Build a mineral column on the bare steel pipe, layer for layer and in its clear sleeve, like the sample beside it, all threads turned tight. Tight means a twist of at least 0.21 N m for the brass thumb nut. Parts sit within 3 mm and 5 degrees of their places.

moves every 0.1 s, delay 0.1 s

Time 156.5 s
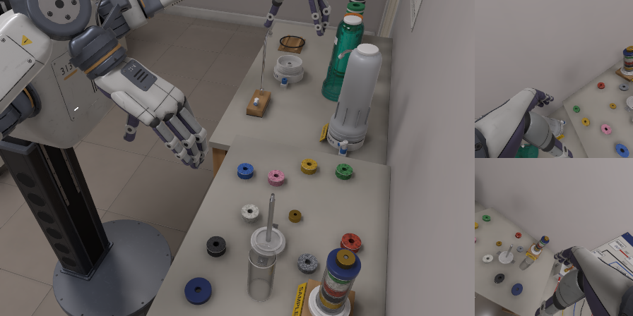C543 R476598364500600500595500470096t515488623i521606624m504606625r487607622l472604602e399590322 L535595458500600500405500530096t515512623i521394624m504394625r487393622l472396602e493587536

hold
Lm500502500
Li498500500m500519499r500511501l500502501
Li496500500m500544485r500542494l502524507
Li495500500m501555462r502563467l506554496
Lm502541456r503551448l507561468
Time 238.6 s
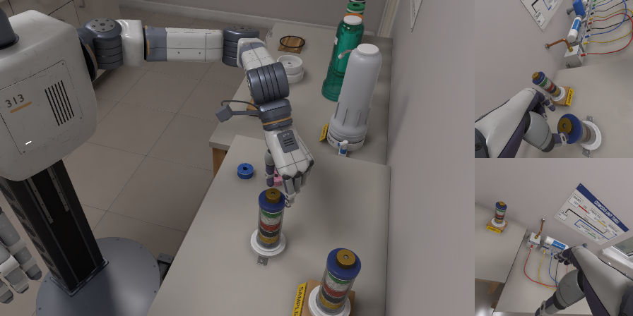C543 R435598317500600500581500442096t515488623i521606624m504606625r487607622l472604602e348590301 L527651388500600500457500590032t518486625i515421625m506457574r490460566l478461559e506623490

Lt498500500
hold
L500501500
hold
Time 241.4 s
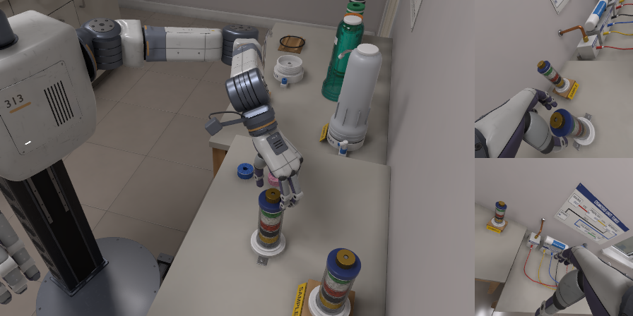C543 R434598317500600500581500442096t515488623i521606624m504606625r487607622l472604602e348590301 L523656390500600500429500571059t515489625i524416626m506414625r490460566l478461559e506623491

L500499499500444500500t500498500i500504500m500505500
L500499499501444500500t500498500i500503500m500505500e503498449
L500500499501444500500e502482449
Re499500500 L500500499501444500500t500501500m500501500e500465452
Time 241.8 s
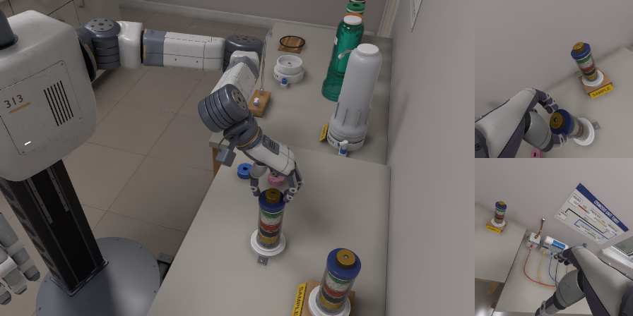C543 R434598317500600500581500442096t515488623i521606624m504606625r487607622l472604602e348590301 L523655390499600499401500513048t515485625i524423626m506422626r490460566l478461559e507623475

Re500502500 L500500500501445500500t500496499i500503499m500503499r500500499e497454455
L500498500501444500500t500498500i500501500m500501500r500499500e492448457
L500498500501444500500r500500501e487449458
L501498500500444499500i500499500r500500501e484458459
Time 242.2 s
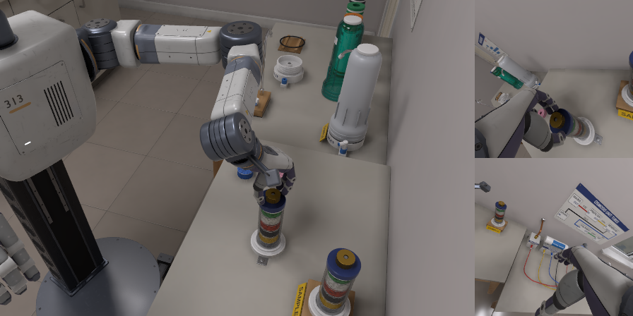C543 R434598317500600500581500442096t515488623i521606624m504606625r487607622l472604602e348590301 L522656390499600500425500434042t515482624i524425626m506425625r490460566l478461559e506608458

L500499500500444499500e483470463
L500500500500444500500e484480467
L500500500500448501500e486488472
L500500500500466501500
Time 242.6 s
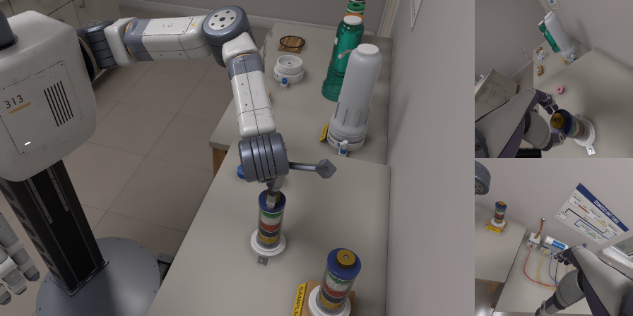C543 R434598317500600500581500442096t515488623i521606624m504606625r487607622l472604602e348590301 L523655390501600500491500400043t515482625i524425625m506424625r490460566l478461559e500594443

L500500500500485500500
hold
hold
hold
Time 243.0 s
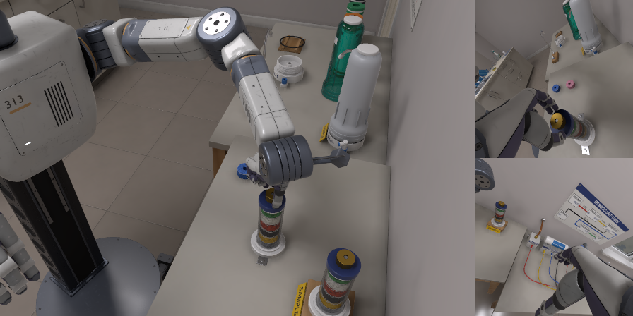C543 R434598317500600500581500442096t515488623i521606624m504606625r487607622l472604602e348590301 L523655390500600500513500401043t515482625i524424625m506424625r490460566l478461559e498593439

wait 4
L501500501500502500500t500494500i500505500m500505500e499495500
L501500500500503500500e497492500
L500500500500505500500t500494500i500505500m500505500
L499500500500509500500t500495500i500505500m500505500
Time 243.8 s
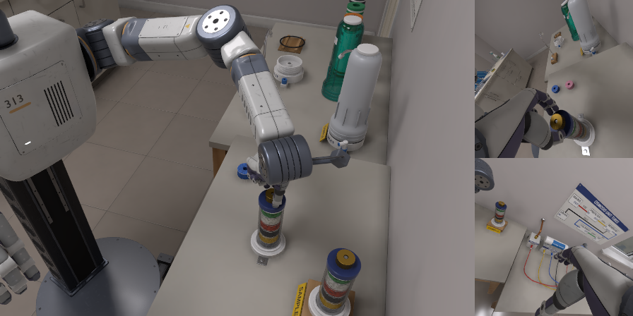C543 R434598317500600500581500442096t515488623i521606624m504606625r487607622l472604602e348590301 L523655390500600500511500401035t515478625i524428625m506428626r490460566l478461559e498592439

L500500500500519500500t500495500i500505500m500505500
L500500500500529500500t500500499i500505500m500505500
L500500500500536500500i500505500m500505500
L499499500500541500500i500506500m500501500e502484519
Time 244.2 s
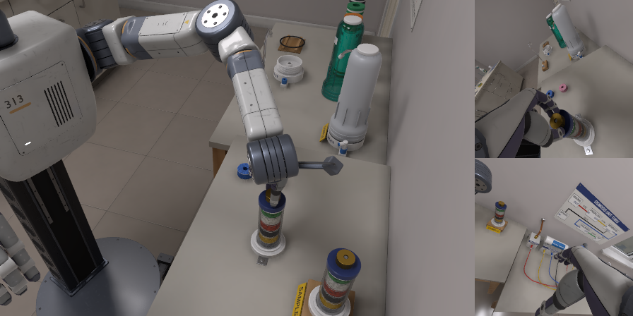C543 R434598317500600500581500442096t515488623i521606624m504606625r487607622l472604602e348590301 L523655390500600500493500400027t516475625i524433625m506433626r490460566l478461559e498589441

L500499500500543500500t500486497i499505498m500504498r500500499l501500499
L500500499500543500500t501476493i498510496m500509495r500500497l501500497
L500500499500543500500t502470490i498514494m500513494e503487528
L501499500500543500500t502476493i498514496m500511496r500500497
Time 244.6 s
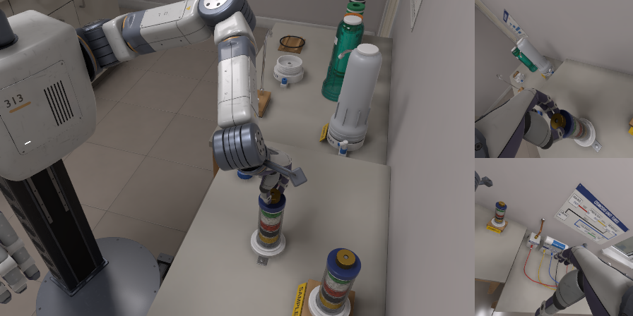C543 R434598317500600500581500442096t515488623i521606624m504606625r487607622l472604602e348590301 L523655390500600500442500419024t516474624i524435626m506436625r490460566l479461559e499584449

L501499500500543500500t502480494i499512496m500510496r500500497l501500498
L501499500500543500500r500500497l501499498e505497537
L500500500500544500500t503479494r500500497l500500498
L500500500500543500500r500500497l500500498e503500540
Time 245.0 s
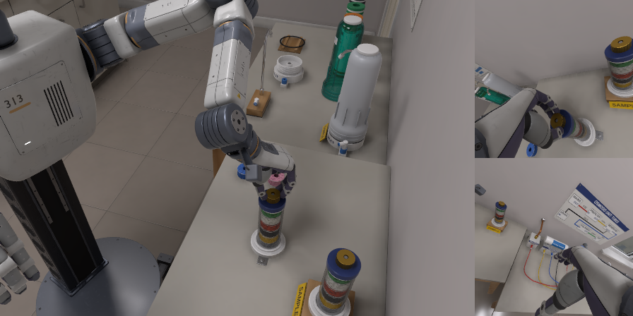C543 R434598317500600500581500442096t515488623i521606624m504606625r487607622l472604602e348590301 L523655390500600500404500472023t515473624i524435625m506436625r490460562l479461555e501581462

L500499499500543500500
L500499499500543500500r500499497l500499498
L500500499500543500500e501510539
L499500500499543500500
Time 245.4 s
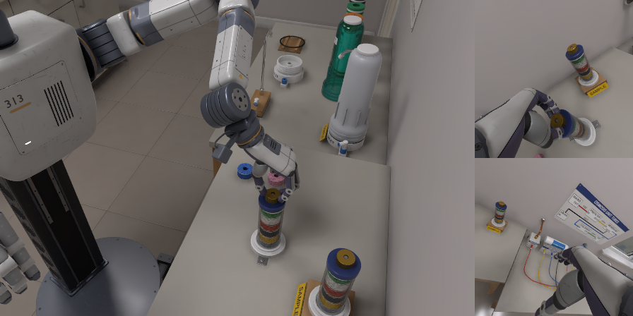C543 R434598317500600500581500442096t515488623i521606624m504606625r487607622l472604602e348590301 L523655390500600501405500530023t515473624i524435625m506436625r490460559l479460553e502583478

L499499500499543500500r500499499l500499499
L499500500500544500500e500513526
L499499499500543500500t503476492i497514496m499511496r499499499l500499499
L499499499500541500500r499499499
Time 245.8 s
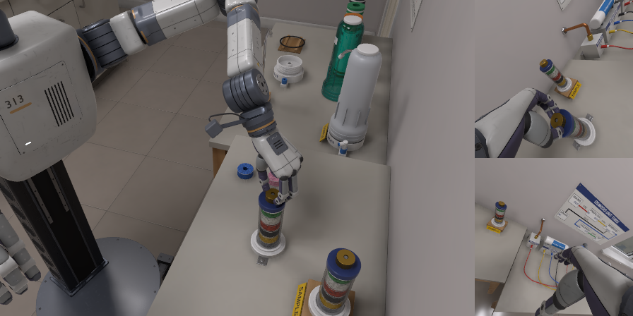C543 R434598317500600500581500442096t515488623i521606624m504606625r487607622l472604602e348590301 L523655390500600501437500578022t515472624i525434625m506436625r490459557l478459552e502587490

L499499499499540500500t503473490i497515495m499513494e506530507
L499499500499541500500t503479493i499513496m500509496r500498499
L499500500500542500500i499512496
L499500500500543500500
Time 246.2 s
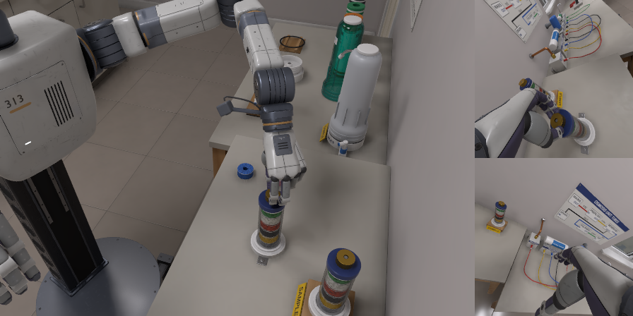C543 R434598317500600500581500442096t515488623i521606624m504606625r487607622l472604602e348590301 L523655390500600500487500599022t516472624i523434625m505436625r490458556l478458551e504597493

L499499500500544500500i498513496
L499499500500545500500
L499499500500545500500t502479493
L499499501500544500500e504506461
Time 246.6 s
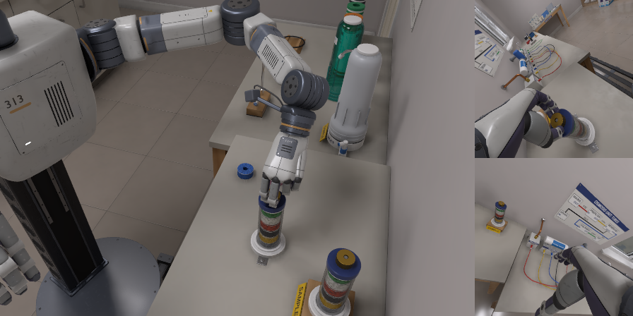C543 R434598317500600500581500442096t515488623i521606624m504606625r487607622l472604602e348590301 L523655390500600501544499590022t516472624i524434625m505436625r490457556l478458551e507605485

L499499501500543500500
L499499501500543500500
L499499501500544500500e497500454
L499499501500544500500
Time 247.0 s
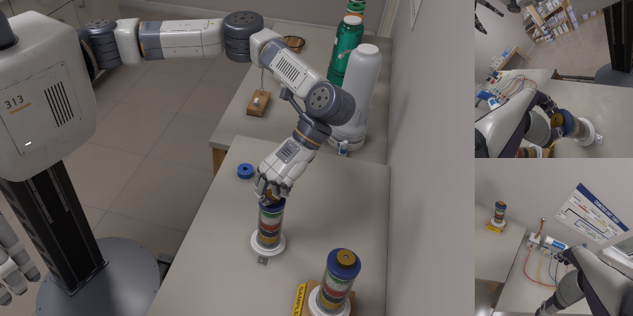C543 R434598317500600500581500442096t515488623i521606624m504606625r487607622l472604602e348590301 L523655390500600500587500549022t516472624i524434625m505436625r490457556l478458551e508608469

L499499501500544500500t502477493i498514496m500510496e492494454
L499499501501543500500t501479493i498513496m500509496
L499499501501543499500t502477492i498514496m500510496e489491460
L499500501501541499500t502479493i499513496m500509496e487482466
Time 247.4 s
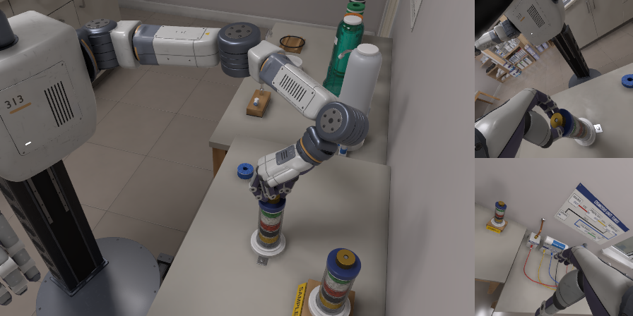C543 R434598317500600500581500442096t515488623i521606624m504606625r487607622l472604602e348590301 L523655390500600499600500500022t516472624i524434625m505436625r490457556l478458551e505607451

L500499501500532500500t502476492i498514496m500510496e487476475
L500498502500517500500t502479493i498512496m500509497
hold
hold
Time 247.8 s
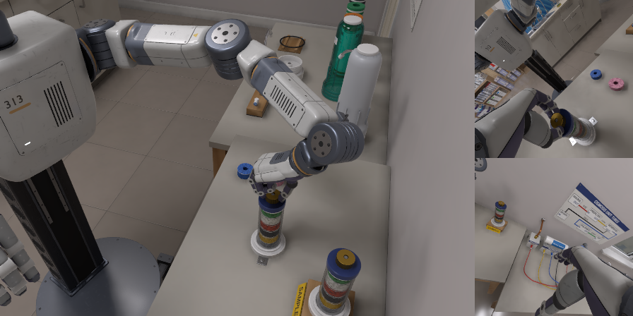C543 R434598316500600500581500442096t515488623i521606624m504606625r487607622l472604602e348590301 L523655390500600500588500452022t516472624i523434626m505436625r490457556l478458551e501600441

Lt502476492i499514496m500510496
L500500501500500500500t503473490i499515495m500512495
hold
hold
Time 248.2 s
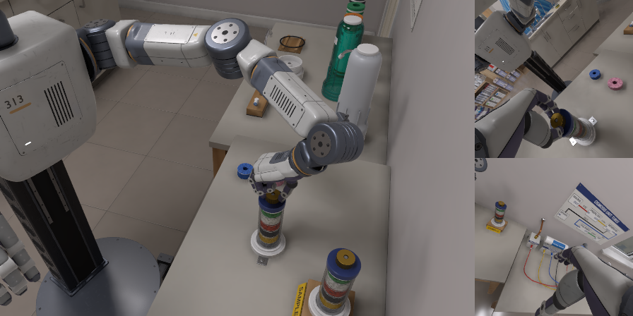C543 R434598316500600500581500442096t515488623i521606624m504606625r487607622l472604602e348590301 L523655390500600500587500451022t515472624i524434625m505436625r490457556l478458551e501600441

L500499501m500511495
Lt502477492i498513496m500510496
L500499501500499500500t501490498i499505499m500504499
Lt500501500i500499500m500499500
L500499501500497500500t500503500i500497500m500497500
L500500501500496500500t500504500i500495500m500496500
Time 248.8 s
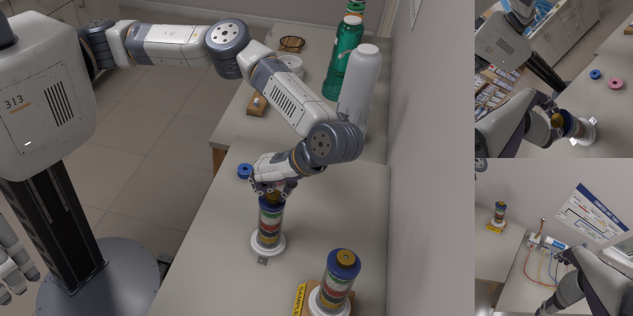C543 R434598317500600500581500442096t515488623i521606624m504606625r487607622l472604602e348590301 L523655390500600500587500451024t515474624i524434626m506435626r490457556l478458551e501600441

L500500501500492500500t500509500i500490500m500489500r500502504l500501503
L500500500500488500500i500493500r500501503
L500500500500473500500t500505500m501494500r500502507l501502506
L500500500500458500500t500501500r500501504e510497534
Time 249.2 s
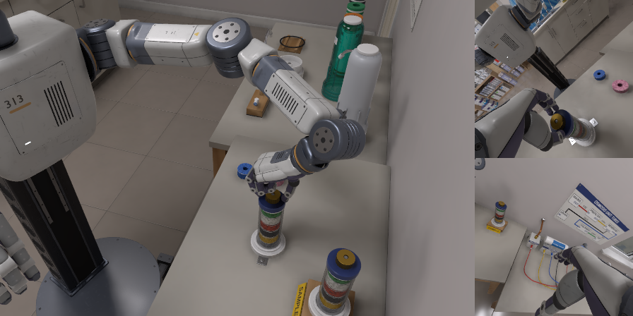C543 R434598317500600500581500442096t515488623i521606624m504606625r487607622l472604602e348590301 L523655390500600500592500460041t515482624i524425626m506425626r490458558l478459553e501601443

L501500501500447500500r500500504l500500503
L501500501500444500500r500500502l500500502
L500500501499443500500i499500500r500500502l500500502
L499499500499444500500
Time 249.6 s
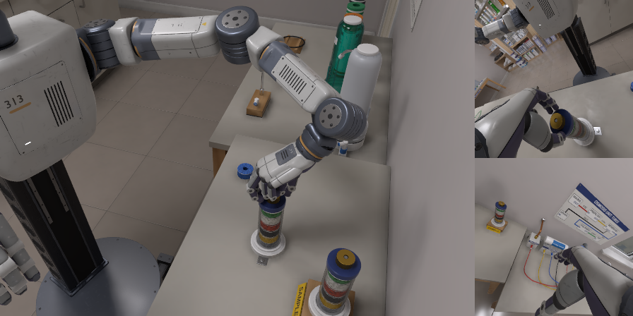C543 R434598317500600500581500442096t515488623i521606624m504606625r487607622l472604602e348590301 L523655390500600501599500514044t515483624i524424626m507424626r490459563l478460557e506600459

L499498500499443500500r500500502
L500499500499443500500r500501501e494485552
L500499500499444500500r500501501
L499500500499446500500e487469532
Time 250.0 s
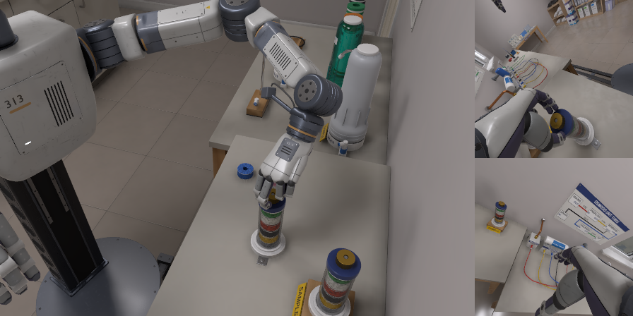C543 R434598317500600500581500442096t515488623i521606624m504606625r487607622l472604602e348590301 L523655390500600501555499584043t515483624i523424626m507424626r490459565l478461559e506597481

L499500500499452500500
L499499499499458499500
L499500499500462500500e482452488
L500499499500466500500
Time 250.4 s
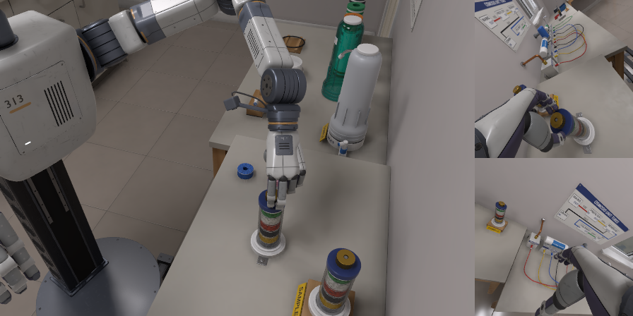C543 R434598317500600500581500442096t515488623i521606624m504606625r487607622l472604602e348590301 L523655390500600500491500600043t515483624i523424626m507424626r490460566l478460559e501584489

L500499500500469500500e483462481
L499499500500471500500e490479486
L500501501500471500500e495491490
L501501500500466500500e501500490
